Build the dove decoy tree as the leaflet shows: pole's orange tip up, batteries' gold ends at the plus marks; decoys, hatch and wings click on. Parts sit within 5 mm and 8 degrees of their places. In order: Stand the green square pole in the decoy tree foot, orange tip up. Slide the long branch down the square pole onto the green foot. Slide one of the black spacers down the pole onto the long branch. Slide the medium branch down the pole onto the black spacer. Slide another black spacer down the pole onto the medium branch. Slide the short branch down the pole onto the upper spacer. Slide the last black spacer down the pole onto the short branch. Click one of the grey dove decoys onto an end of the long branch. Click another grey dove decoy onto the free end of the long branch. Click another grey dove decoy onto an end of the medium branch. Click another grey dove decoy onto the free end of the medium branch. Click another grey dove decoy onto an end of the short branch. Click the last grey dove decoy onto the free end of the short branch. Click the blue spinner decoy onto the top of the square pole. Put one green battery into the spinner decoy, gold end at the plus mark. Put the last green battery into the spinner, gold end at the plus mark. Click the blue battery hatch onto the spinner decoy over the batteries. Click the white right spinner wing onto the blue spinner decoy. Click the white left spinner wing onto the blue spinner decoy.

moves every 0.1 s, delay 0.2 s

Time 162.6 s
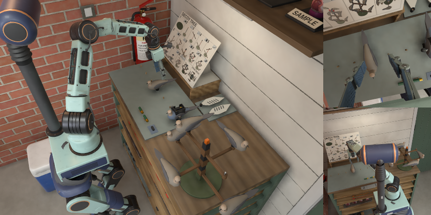C546 R501737545519598507545498411068e425640485

R498514507
R499505502
hold
hold
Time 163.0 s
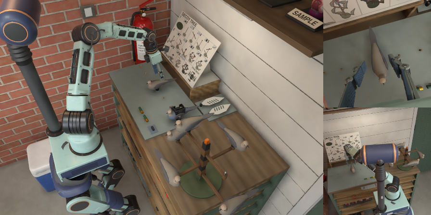C546 R499744550520598509545499411068e425644489

hold
R500510500500501500500
R501521500
R501530500
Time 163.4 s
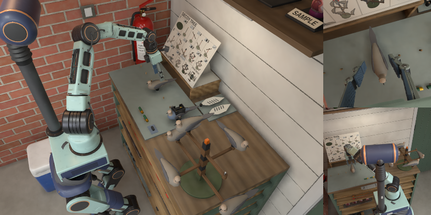C546 R500746549520598509544499410068e425644489

R500532500
R500528500
R500519500
R500509500
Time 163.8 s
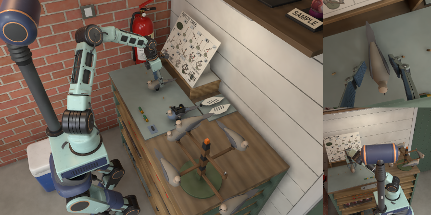C546 R500759550519598509544499410068e427649493

hold
R500500500
R500500500500500500460
R500500500500500500460
R500500500500500500460
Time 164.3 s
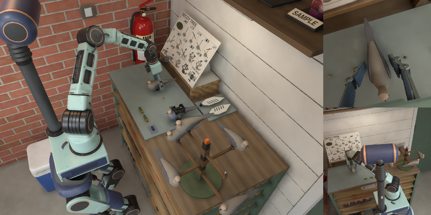C546 R500761549520598509544499410068e428650494

R500499500500500500460
R500499500500500500460
R500500500500500500490
R500500500500500500490
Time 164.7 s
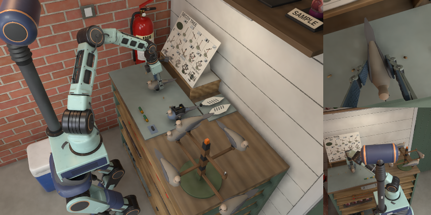C546 R500761549520598509544499410048e428650494

R500500500500500500490
hold
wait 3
R500486499
R502472498
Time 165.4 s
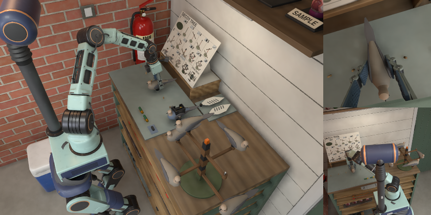C546 R500761549520598509544499410048e428650494

R507462490
R514459481e499481483
R519460473499499500500
R521465468
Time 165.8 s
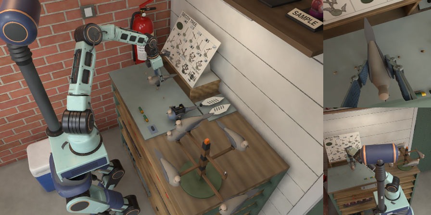C546 R503746545520598509544499410048e427642488

R523469464
R523472462
R523473462
R522474461499500500500
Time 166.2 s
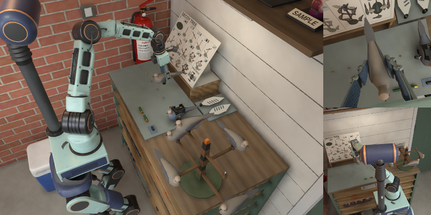C546 R513732530520598509545499411048e430634477

R523475459
R523476459499499499500e505490481
R522477458e505491482
R520478458e506492482
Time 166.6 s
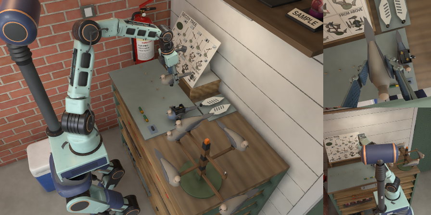C546 R523721512520598508546498411048e433628468

R521479457
R521479456499500500500
R520480455
R519480456
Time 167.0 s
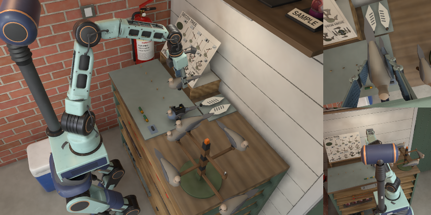C546 R532711493520598508546498411048e436625459

R520481455499499500500
R519482455
R518483455
R518483454e510500492
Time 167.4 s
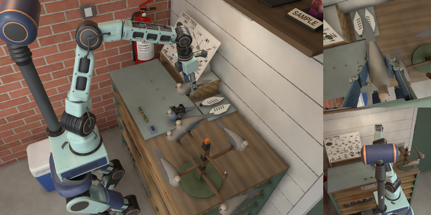C546 R541702470519598507547497412048e441623452

R518484453499500499500e511501493
R516486454e513502492
R516486452e515503491
R516486452e517503491
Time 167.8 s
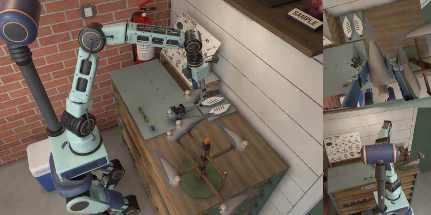C546 R548695449520598506547496412048e446624448

R516487452499499499500e519504490
R515488451e520506489
R514490450e522507488
R513490450
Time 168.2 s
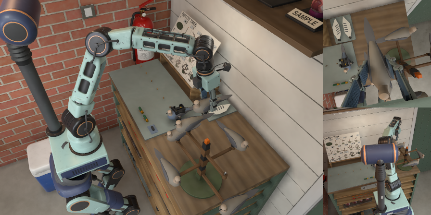C546 R554690431520598506548496412048e454626444

R513492450
R512494450499499500500
R512496448
R511498448
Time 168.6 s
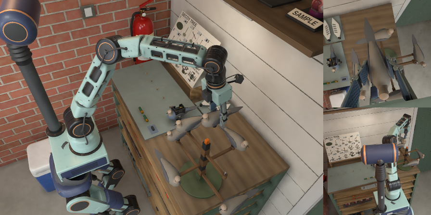C546 R560686406519598506548495413048e465630436

R510502448
R509507450499499499500
R507516454e517514479
R505523459e514513484
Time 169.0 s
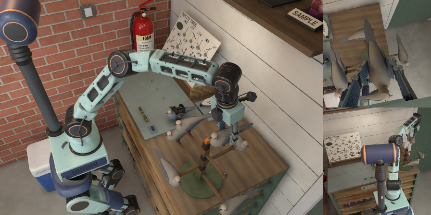C546 R564687386519598506549495413048e475636424

R503526473499500499500e508507492
R501524485
R500513496
hold
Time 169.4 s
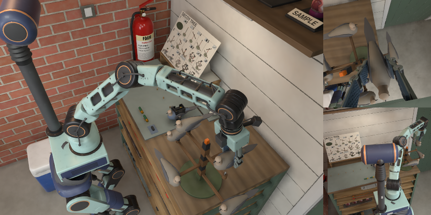C546 R565698373520598505550495413048e480640419

hold
R500500500
R500502500
R500508500
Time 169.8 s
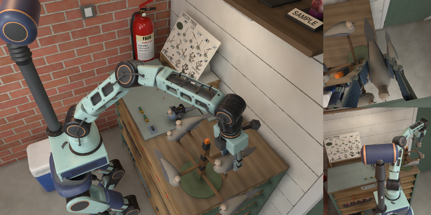C546 R565699373520598505550494413048e480640420

R500514501
R500516501
R500515499
R502513496503500501500
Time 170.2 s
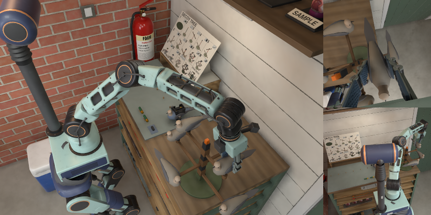C546 R565704373520598505550494413048e480640421

R505513493506500503500
R506514491507500505500
R506514492507500505500
R504515494506500503500
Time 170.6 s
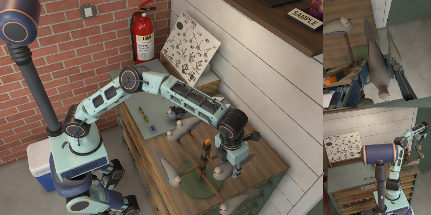C546 R567710371516598512550502413048e485646414

R502518496505500502500
R501522499504500502500
R501526501503500502500
R501525502502500502500
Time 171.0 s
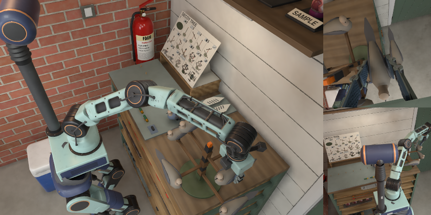C546 R568713368513597518549510414048e489652406

R500522503
R499511505499500500500
R498499507496500498500
R497492510493500497500e488480529
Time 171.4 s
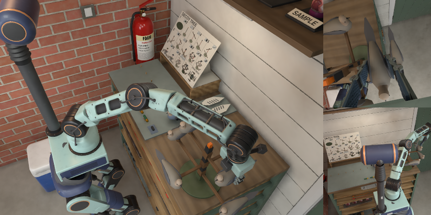C546 R568713368513598518549509413048e488652407

R496488511491500496500
R495485510492500495500
R496485508494500496500
R497491504
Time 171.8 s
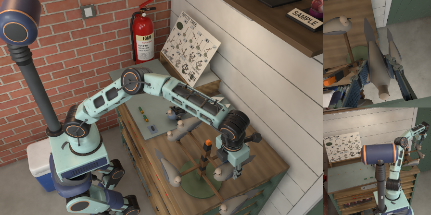C546 R566708372520598506550495413048e482642420

hold
hold
hold
R501502499501500501500
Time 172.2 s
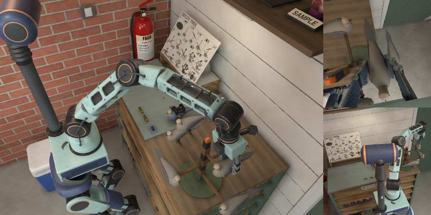C546 R566706373521598504550493413048e480640422

R502506496503500502500
R502509495504500502500
R502507496503500502500
R501503499502500501500
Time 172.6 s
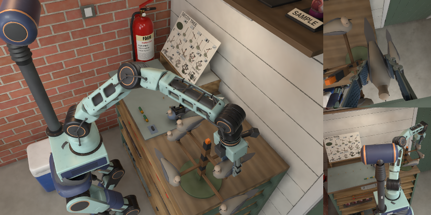C546 R566709372518598507550497413048e482643419

R500502500501500500515
hold
R500500500
hold
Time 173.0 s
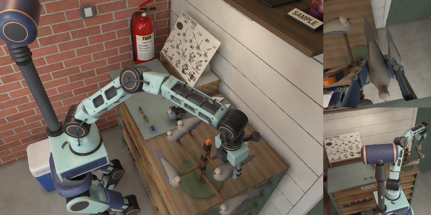C546 R567710371518598508550498413063e483644417

hold
hold
R500486500
R500473501
R500471503
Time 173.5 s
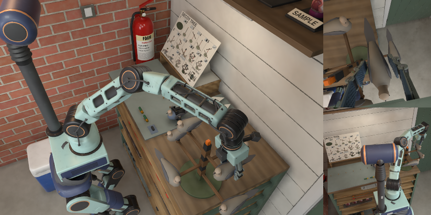C546 R567707371518598508550498413063e483644417

R501476509500500501500
R502483523499501502500
R502489538499501502500
R500493549499501502500e493492530
